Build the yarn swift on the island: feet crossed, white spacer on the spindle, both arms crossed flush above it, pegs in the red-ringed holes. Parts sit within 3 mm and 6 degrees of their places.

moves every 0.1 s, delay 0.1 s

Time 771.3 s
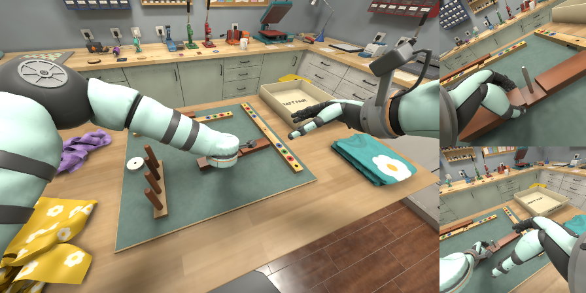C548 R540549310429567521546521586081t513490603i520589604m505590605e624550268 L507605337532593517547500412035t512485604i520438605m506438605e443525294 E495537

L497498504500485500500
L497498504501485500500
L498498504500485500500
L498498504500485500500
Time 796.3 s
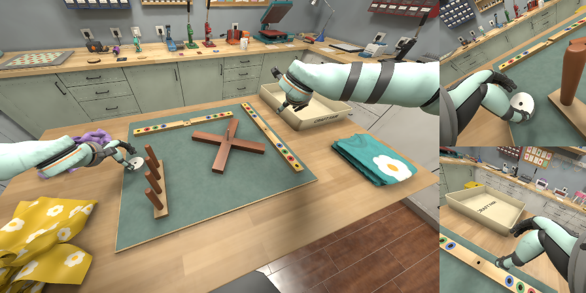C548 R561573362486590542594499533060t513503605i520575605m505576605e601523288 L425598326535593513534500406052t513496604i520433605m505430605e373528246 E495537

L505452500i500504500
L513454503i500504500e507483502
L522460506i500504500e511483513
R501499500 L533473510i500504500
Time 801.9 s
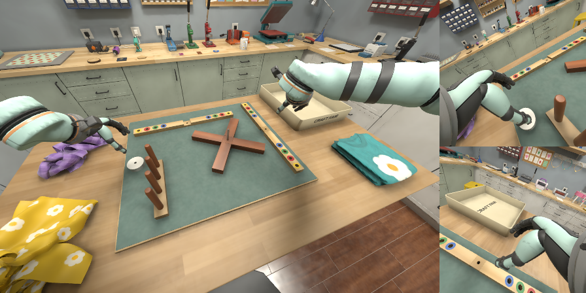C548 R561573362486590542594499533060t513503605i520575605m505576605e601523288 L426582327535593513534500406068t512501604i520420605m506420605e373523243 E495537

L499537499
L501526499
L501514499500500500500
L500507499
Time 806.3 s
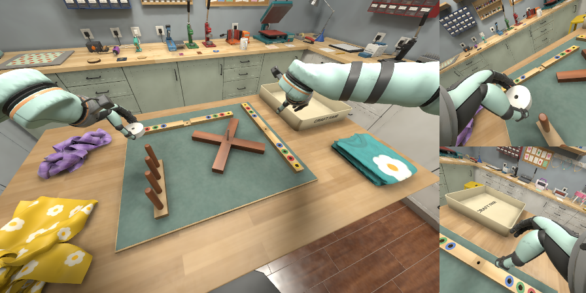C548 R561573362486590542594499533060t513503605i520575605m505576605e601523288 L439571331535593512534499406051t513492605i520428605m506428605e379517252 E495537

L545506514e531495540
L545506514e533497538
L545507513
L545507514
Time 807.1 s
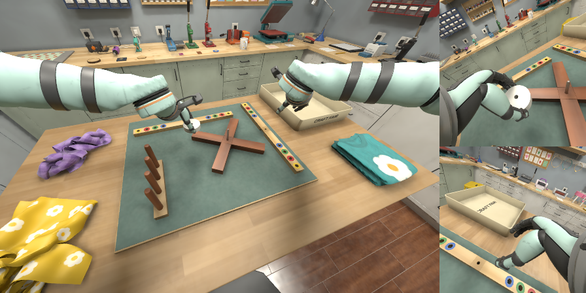C548 R561573362486590542594499533060t513503605i520575605m505576605e601523288 L479577345535593511534499406051t513492605i520428605m506428605e408516282 E495537

L544507515
L543506515
L538506512
L531507510
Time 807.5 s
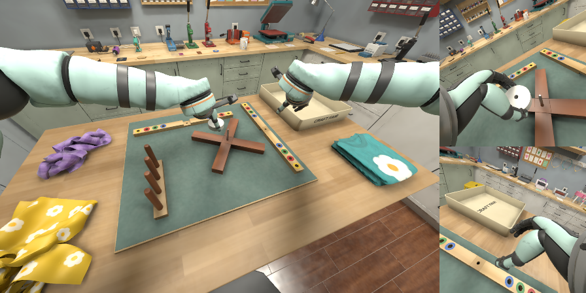C548 R561573362486590542594499533060t513503605i520575605m505576605e601523288 L499581352535593511534499406051t513492605i520428605m506428605e427520291 E495537

L517508506
L505508502
L499504500
L498500499
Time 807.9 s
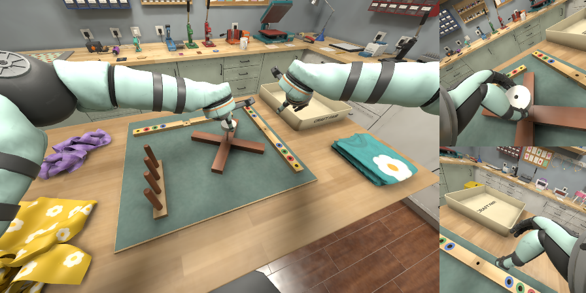C548 R560573362485590542594500533060t513503605i520575605m505576605e601522288 L508585355535593512534499406051t513492605i520428605m506428605e436524293 E495537

hold
hold
hold
hold
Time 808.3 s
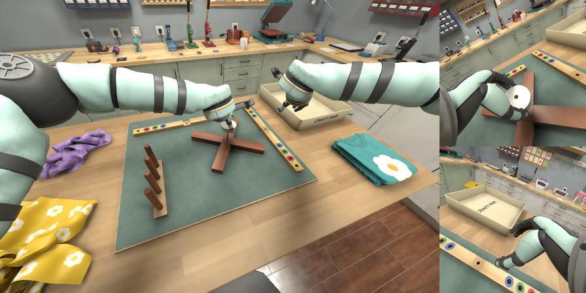C548 R561573362485590542594500533060t513503605i520575605m505576605e601523288 L508585355535593512534499406051t513492605i520428605m506428605e436524294 E495537

L498498499
L497498499
hold
hold
hold
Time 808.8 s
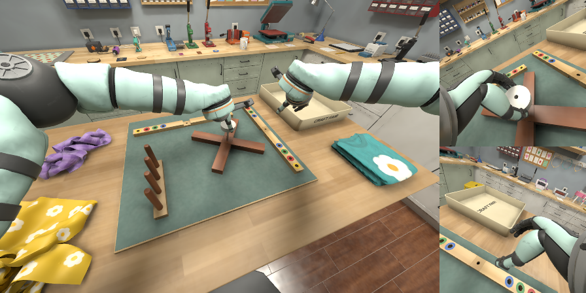C548 R561573362486590542594500533060t513503605i520575605m505576605e601523288 L507585355535593512534499406051t513492605i520428605m506428605e436524294 E495537

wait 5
L499499498
L500500497
L500503497
L499506498
L499507499
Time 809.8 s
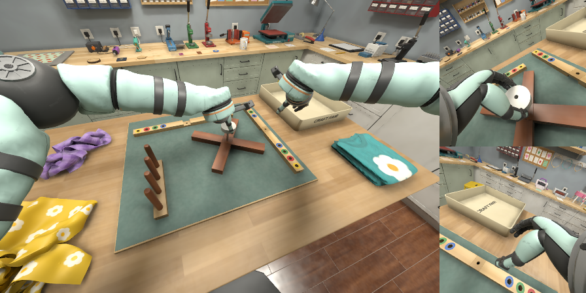C548 R561573362485590542594500533060t513503605i520575605m505576605e601523288 L508587354535593512534499406051t513492605i520428605m506428605e436525294 E495537

L499508499
L499512498
L499517498
L499519498
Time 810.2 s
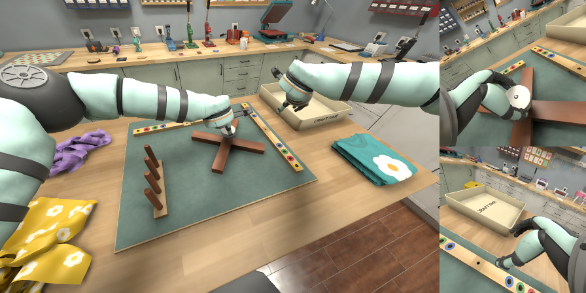C548 R561573362485590542594500533060t513503605i520575605m505576605e601523288 L508592354535593512534499406051t513492605i520428605m506428605e436527294 E495537

L499519498
L499513499t501493499i499504500m500504500
L499508499
L499504498
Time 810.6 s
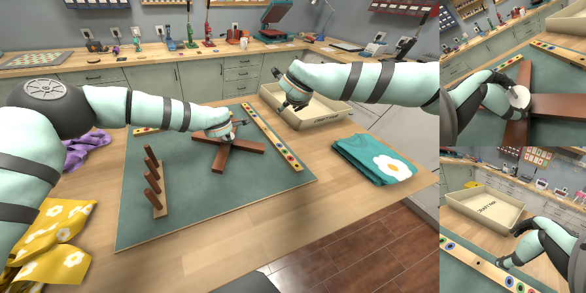C548 R561573362485590542594500533060t513503605i520575605m505576605e601523288 L508600354535593512534499406051t513492604i520428605m506428605e437532295 E495537

L499501498
hold
hold
Lt500495500i499503500m500503500
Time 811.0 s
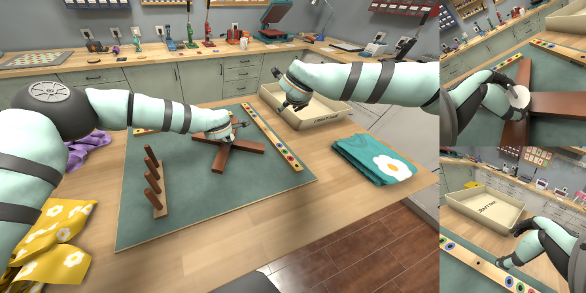C548 R561573362485590542594500533060t513503605i520575605m505576605e601523288 L508601354535593512534499406051t513492604i520428605m506428605e437533296 E495537

Lt500498500i500501500m500501500
Lt500501500i500499500m500499500
Lt500501500i500499500m500499500
Lt500502500i500498500m500498500
Lt500502500i500497500m500497500
Lt500507500i500494500m500494500
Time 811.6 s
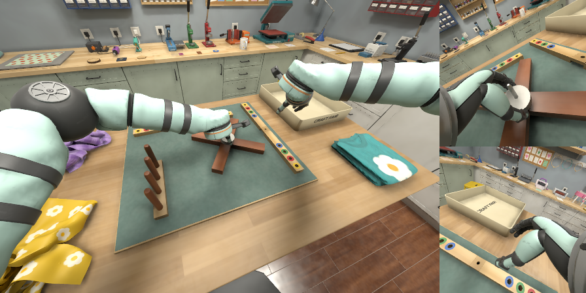C548 R561573362485590542594500533060t513503605i520575605m505576605e601523288 L508601354535593512534499406055t513494604i520426605m506426605e437533296 E495537

Lt500507500
hold
hold
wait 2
R503498499 L499490499
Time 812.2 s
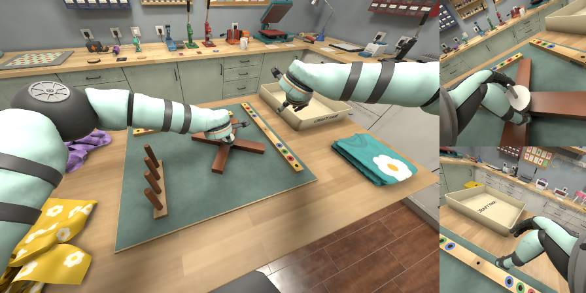C548 R561573362485590542594500533060t513503605i520575605m505576605e601523288 L508601354535593512534499406067t513500604i520421605m506421605e437533296 E495537

R508498499 L499481499
R510498499 L497472500
R511498499501500500500 L491469503t500496500i500502500m500503500
R513498500 L475481512t500490500i500508500m500508500
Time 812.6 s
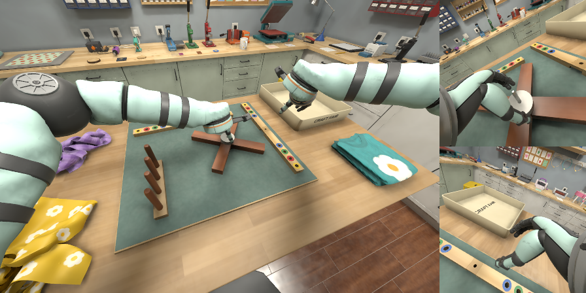C548 R564573362485590542594500533060t513503605i520575605m505576605e603523286 L507594355535593512534499406067t513501604i520421605m506421605e436529295 E495537

R515498501 L460496520t500495500i500502500m500505500
R515498501 L454504524t500491500i500504500m500503499
R515498500 L453506524t500498500m500502500
R512498500 L454506523t500496500i500504500m500505500
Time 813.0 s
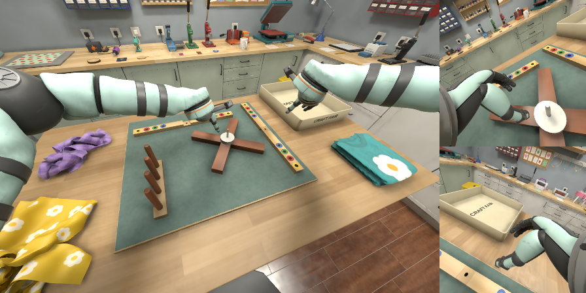C548 R570573363485589543594500533060t513503605i520575605m505576605e607524283 L493591363536593512534499406054t513493604i520425605m506427605e426529293 E495537

R509498499501500501500 L455506523i500504500m500505500
R507498499 L454507523500500501500i500505500
R507498499 L454507523t500491500m500504500
R504498499 L457506522t500499500i500501500m500501500
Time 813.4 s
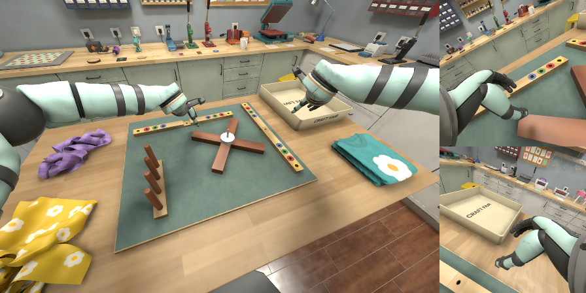C548 R575573363484589543594500534060t513503605i520575605m505576605e609524281 L472594373535593511533499406046t513489604i520431605m506432605e417534292 E495537

R502498499 L462505519i500501500
R501498499 L472507513
R501498499 L483508507t500502500
L493506502
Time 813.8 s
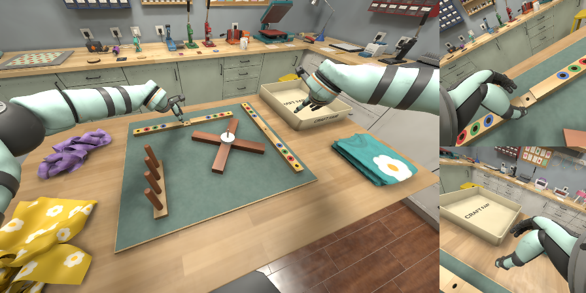C548 R577573363485589543594500534060t513503605i520575605m505576605e610524280 L456598382535593511533498406043t513488604i520433605m506433605e413539291 E495537

R501499499 L498505500
L500502499501500500500
R500498499 L501500498
hold
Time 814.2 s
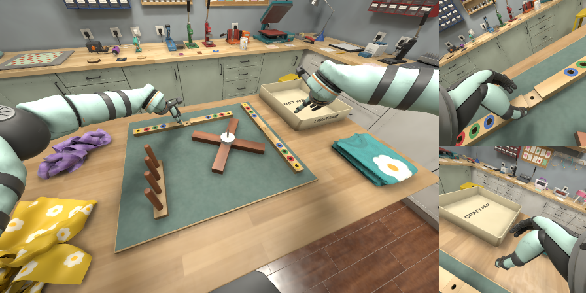C548 R577573363484589543594500534060t513503605i520575605m505576605e610525280 L454601383535593512533499406043t513489604i520433605m506433605e413541291 E495537

hold
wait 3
R499498498 L500498498
R498498498
L500498498
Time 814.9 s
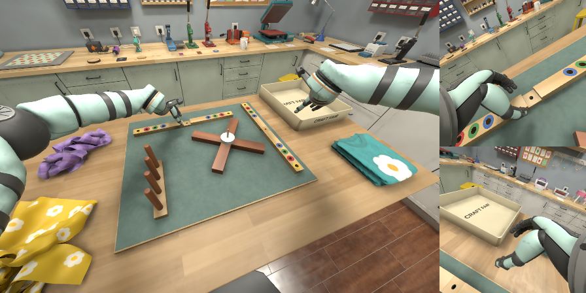C548 R577573363485589543594500533060t513503605i520575605m505576605e610524280 L455601383535593512533499406043t513489604i520433605m506433605e413541291 E495537

hold
hold
L499505498
L499510498501500501500
L499511499
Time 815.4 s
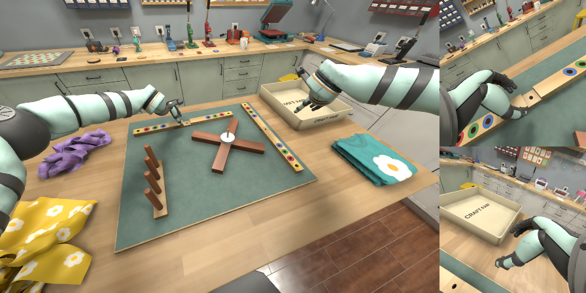C548 R577573363484589543594500533060t513503605i520575605m505576605e610524280 L455602383535593512533499406043t513489604i520433605m506433605e413542291 E495537

L499509498t500497500i500503500m500503500
L499506498t500495500i500505500m500505500
L500503498i500505500m500505500
Lt500496500i500505500m500505500
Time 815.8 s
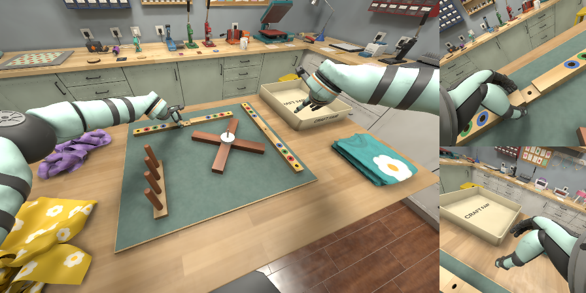C548 R577573363485589543594500534060t513503605i520575605m505576605e610524280 L454606383534593512533500406039t513486604i520435606m506435605e413544292 E495537

Lt500496500i500506500m500505500
Lt500496500i500506500m500505500
Lt500496500i500500499m500505500
Lt501488497i499506498m500505498
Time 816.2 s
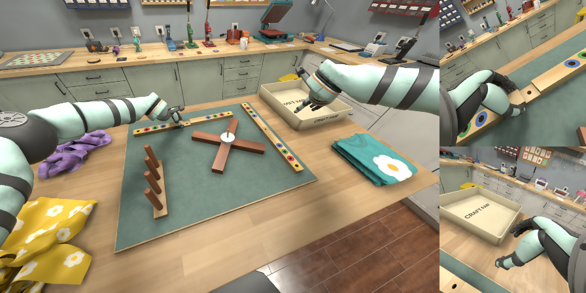C548 R577573363485589543594500533060t513503605i520575605m505576605e610524280 L455607383534593512533500406029t513483605i520441606m506441605e414545292 E495537

Lt502475492i499513496m499511495
Lt503465486i498518495m499516493
Lt503467486
Lt504466485i498519494m499517493
hold
L499497498
L499492498500500498500
L499487498501500496500
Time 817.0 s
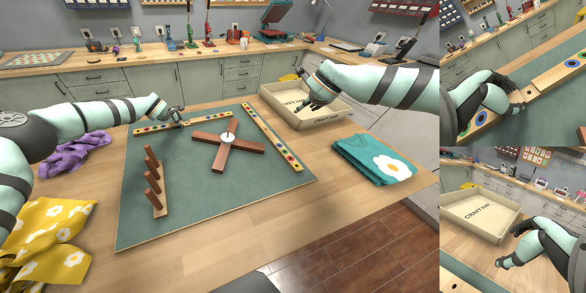C548 R577573363485589543594500533060t513503605i520575605m505576605e610524280 L455607383534593512533500406026t513480604i521442605m505442605e413545292 E495537

L499486498502500496500
L499488498502500497500
L499492498501500498500
R500498499 L500495498500500498500
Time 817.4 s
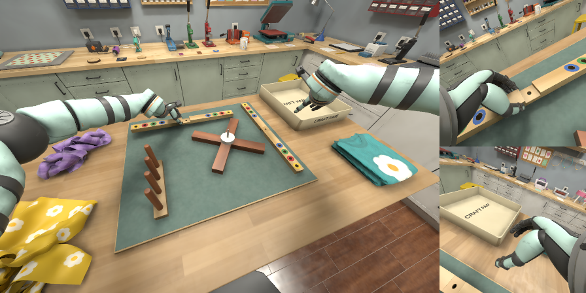C548 R577573363485589543594500534060t513503605i520575605m505576605e610524280 L454602383539591514534500406026t513480604i521442605m505442605e411543291 E495537

hold
hold
L500489498
L500478498
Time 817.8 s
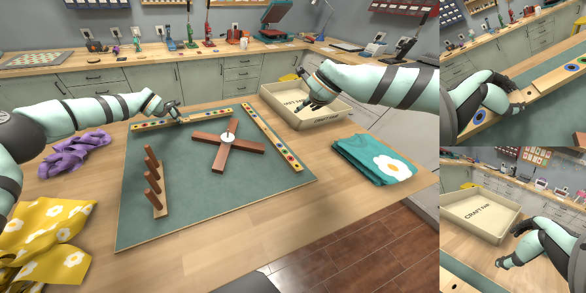C548 R577573363485589543594500534060t513503605i520575605m505576605e610524280 L454601383540590514534500406026t513480604i521442605m505442605e410543290 E495537

L500467497
L501459496500499500500
L507456492500496500500
L514458488500492500500
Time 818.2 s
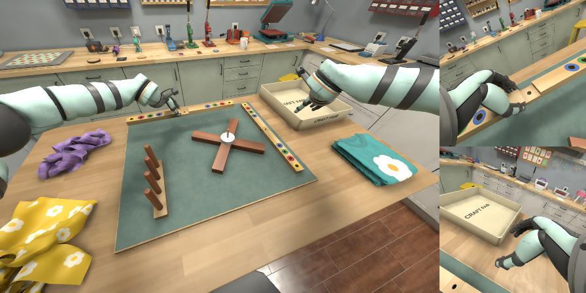C548 R577573363485589543594500533060t513503605i520575605m505576605e610524280 L455589383540591514534500406026t513480604i521442605m505442605e410536289 E495537

L521467483500489500500
L526477479500486500500
L528486477500485500500
L528493477500484500500
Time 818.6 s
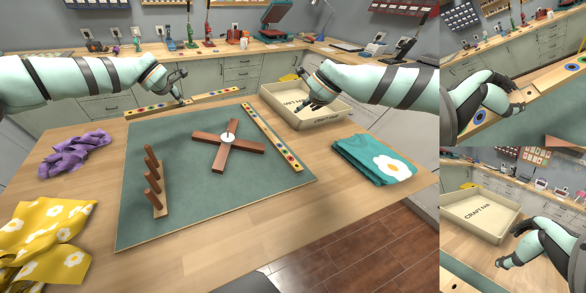C548 R577573363485589543594500533060t513503605i520575605m505576605e610524280 L463575376537591521549500413026t513480604i521442605m505442605e413524288 E495537

L529498477500484500500
L529500478500485500500
L529502478499485501500
L530502478499484501500
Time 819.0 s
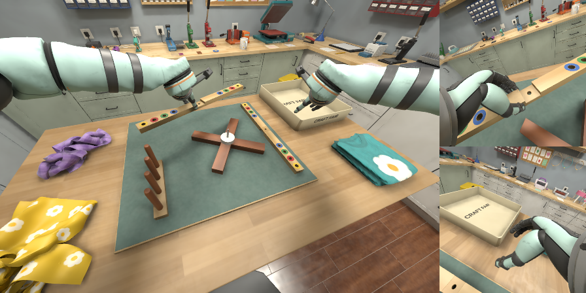C548 R577573363485589543594500533060t513503605i520575605m505576605e610524280 L476574367531590530569500427026t513480604i521442605m505442605e423517289 E495537

L530502478500484500500
L529502478500485500500
L529501479500485500500
L529501479500485500500
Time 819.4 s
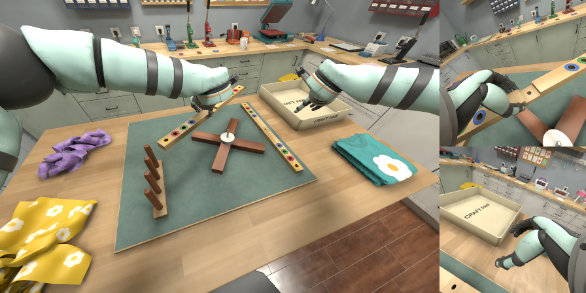C548 R577573363484589543594500533060t513503605i520575605m505576605e610524280 L489575358522591536584501446026t513480604i521442605m505442605e440514290 E495537

L529503479500485500500
L528506481500485500500
L522513485500488500500
L515518489500493500500
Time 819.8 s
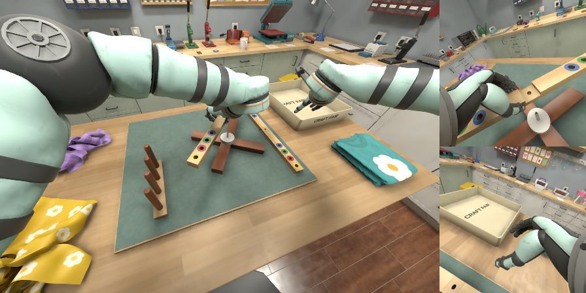C548 R577573363485589543594500533060t513503605i520575605m505576605e610524280 L502578350513591540595501467026t513480604i521442605m505442605e458516289 E495537

L506515494500497500500
L501510497500499500500
hold
L499499499
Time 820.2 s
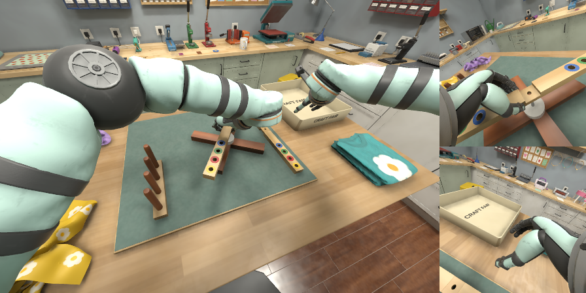C548 R577573363485589543594500533060t513503605i520575605m505576605e610524280 L506585348509591540597502474026t513480604i521442605m505442605e464521289 E495537

hold
L499498498
hold
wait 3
Li497520493
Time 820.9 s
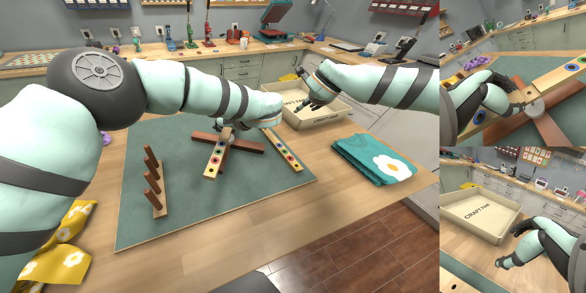C548 R577573363484589543594500534060t513503605i520575605m505576605e610524280 L506585348509591540597501474026t513480604i521442605m505442605e465521289 E495537

hold
L497498499501500499500
L496499499502499499500
L497502499502499499500
L498505499
L499507499
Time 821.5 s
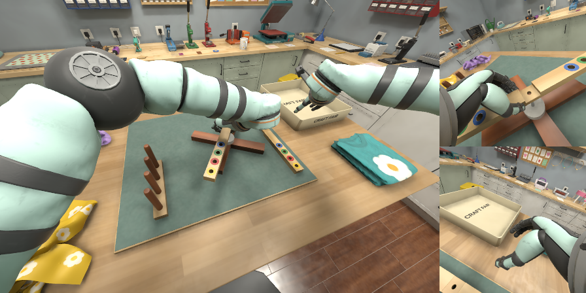C548 R577573363484589543594500533060t513503605i520575605m505576605e610524280 L506586348510590542597501475026t513480604i520442605m505442605e464521289 E495537

L499508498
L499512498
L499516499
L499514499
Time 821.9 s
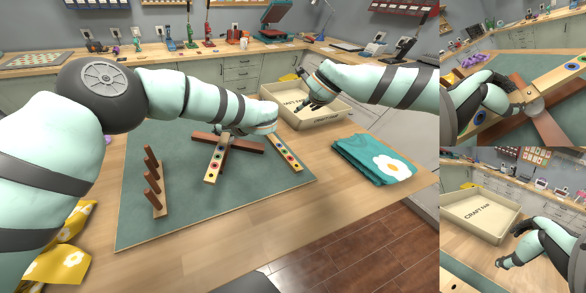C548 R577573363484589543594500533060t513503605i520575605m505576605e610524280 L505591348510590542597501475026t513480604i520442605m505442605e464524290 E495537

L499509498
L499505498
L499501499
L499499499
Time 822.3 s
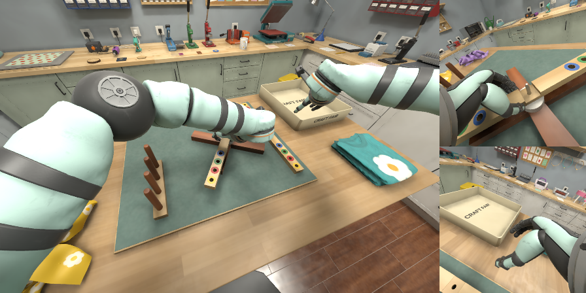C548 R577573363484589543594500534060t513503605i520575605m505576605e610524280 L506597348510590542597501475026t513480604i520442605m505442605e465528291 E495537

hold
hold
hold
hold
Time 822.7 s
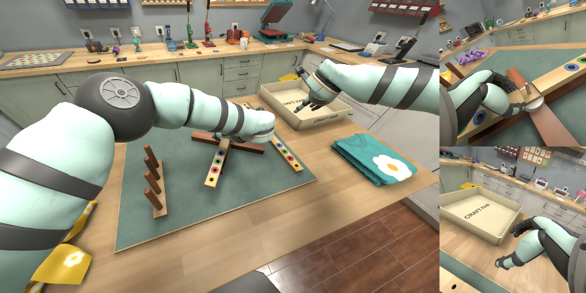C548 R577573363484589543594500533060t513503605i520575605m505576605e610524280 L506597348510590542597501475026t513480604i520442605m505442605e465528291 E495537

hold
L498498499
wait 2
Lt503472490i497516495m500514495
Lt501489498i499506499m500505499
Lt500501500i501500500m500499500
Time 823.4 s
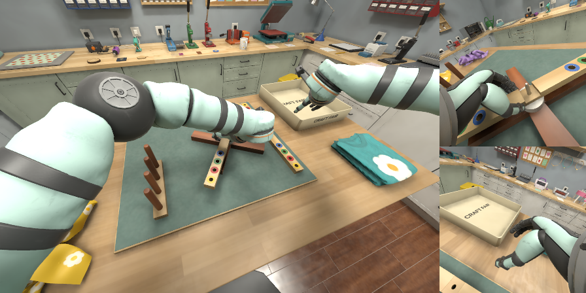C548 R577573363484589543594500533060t513503605i520575605m505576605e610524280 L505597348510590542597501475026t513480604i519442605m505442605e465528291 E495537

Lt500501500i501499500
L499499499t500501500i500498500m500498500
Lt500501500i500498500m500498500
Lt500505499i500495500m500495500
Lt500508499i500493500m500493500
Lt500505500i500495500m500495500
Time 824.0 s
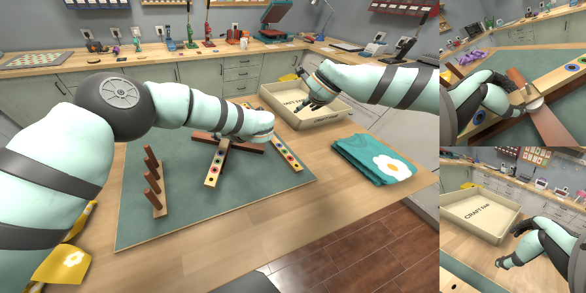C548 R577573363484589543594500534060t513503605i520575605m505576605e610524280 L505597348510590542597501475036t512486604i520437606m505437605e465528291 E495537

hold
Lt500499501
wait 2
R494503499t500503500i500495500m500495500 L499490499
R489508500499500499500 L499480499
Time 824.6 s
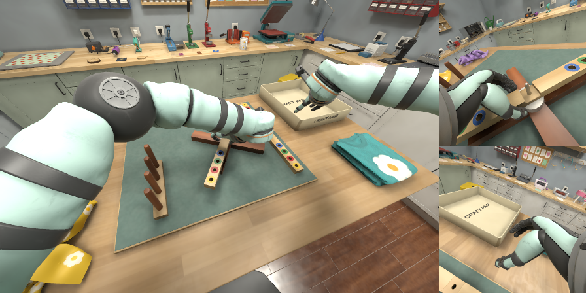C548 R577573363484589543594500533060t513503605i520575605m505576605e610524280 L505597348510590542597501475043t512489605i520433606m505433605e465528291 E495537

R485513501498500499500t500503500i500495500m500495500 L497472498
R482517501497500499500t500503500i500496500m500495500 L491467497500501500500
R478520501497500499500t500503500 L475472493500503500500e471478500
R476522501497500499500t500503500m500498500 L459480490499504500500e456478501
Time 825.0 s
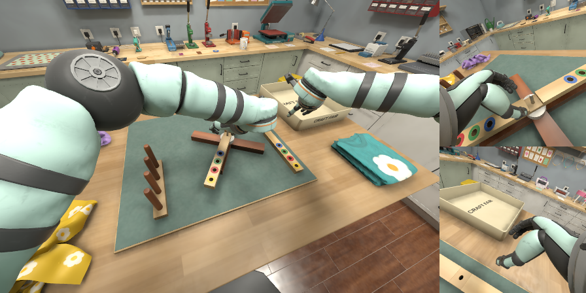C548 R571579364485590541594500533050t513507605i520569605m505570605e605526285 L504586348511590542597501474043t512488605i520433606m505433605e462520289 E495537

R475523502497500499500t500503500 L450486489499504500500e449481499
R475523502497500499500t500505500i500497500m500497500 L448488488499505501500
R478522501498500499500t500501500i500499500m501500500 L449489487499505501500
R482519501498500499500t500501500m500501500 L449489487499504501500
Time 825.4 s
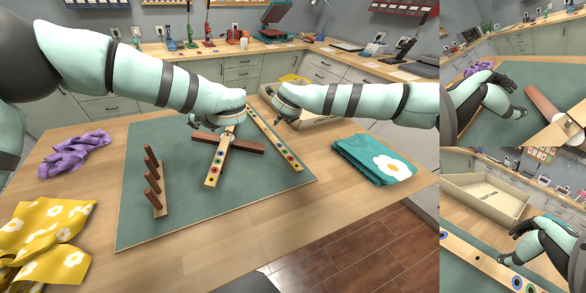C548 R561590365487592536594500533044t513511605i520567605m505567605e598531293 L485579343514590541594501467043t512488605i520433606m505433605e440510288 E495537

R487515500e485506510 L449489487498504500500
R492511499e490503506 L450490488498505500500
R496507499e494504504 L458491490499504501500
R498504499 L468492492499503501500
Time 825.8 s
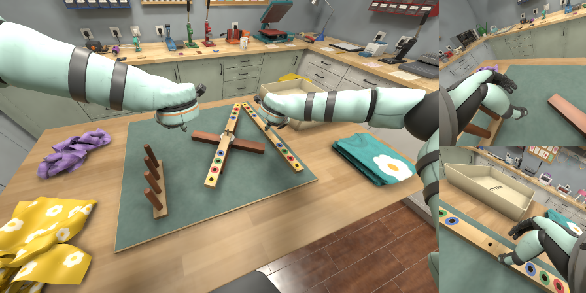C548 R555598366488593534594500533044t513511605i520567605m505568605e592533297 L463575338517591538592500460043t512488605i520433606m505433605e418505280 E495537

R500503499 L479495494
R501502500 L488496496
L493497498500500500500
R500499499 L496498499
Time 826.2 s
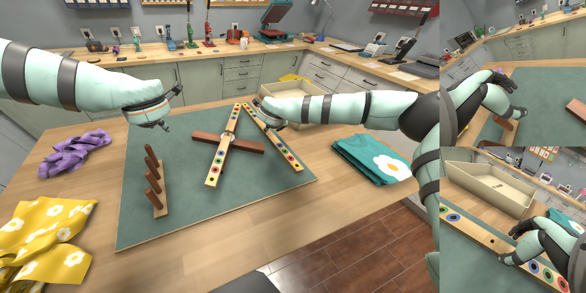C548 R555600366488593534594500533044t513511605i520567605m505568605e591534298 L453573336517591537590500457043t512488605i520433606m505433605e408504275 E495537

hold
hold
hold
hold
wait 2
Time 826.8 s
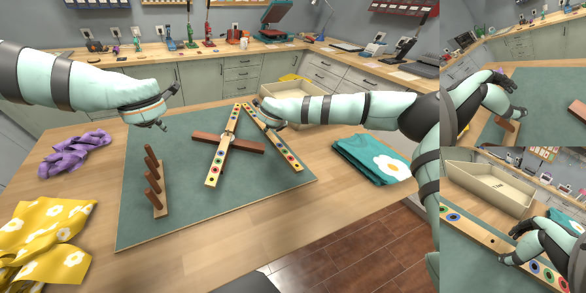C548 R555600366488593534594500533044t513511605i520567605m505568605e591534298 L452572336517591537590500457043t512488605i520433606m505433605e407504274 E495537

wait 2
R500505499499500499500
R501510498
R501511498 L500499499
R500510499t500503500i500497500m500497500
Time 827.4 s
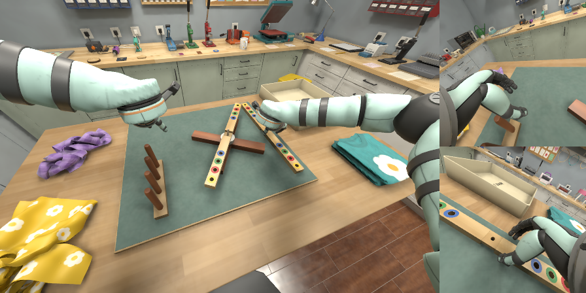C548 R555604366489594534594499533044t513511605i520567605m505568605e591536298 L452573336517591537590500457043t512488605i520433606m505433605e407504274 E495537

R499506499t500505500i500495500m500495500
R500502499m500495500
R500500499t500505500i500495500m500495500
Rt500505500i500495500m500495500
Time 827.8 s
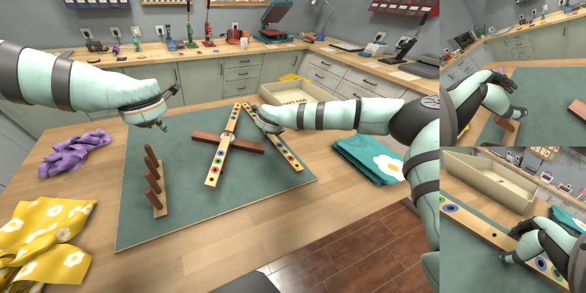C548 R555607366489594533594500533035t513516605i520562605m505563605e590538299 L452573336517591537590500457043t512488605i520433606m505433605e407504274 E495537

Rt500505500i500495500m500495500
Rt500500499i500499500m500495500
Rt500508498i500496499m500497499
Rt501522493i499490497m500492496
Rt503534487i498484495m500486494
R500498498t504536485i498482494m499484493
hold
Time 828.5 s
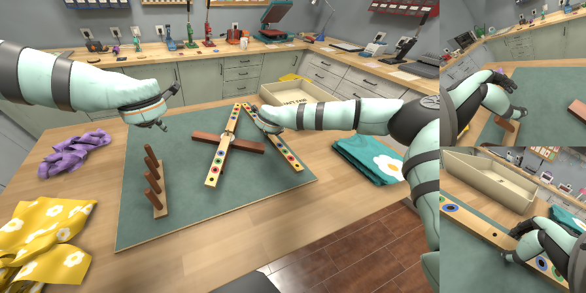C548 R555607366489594533594500533026t513520604i520558605m506559605e590538299 L452573336517591537590500457043t512488605i520433606m505433605e407504274 E495537

hold
R500492499502499501500e500494499
R500486499504500502500e500488498
R499486498504500502500
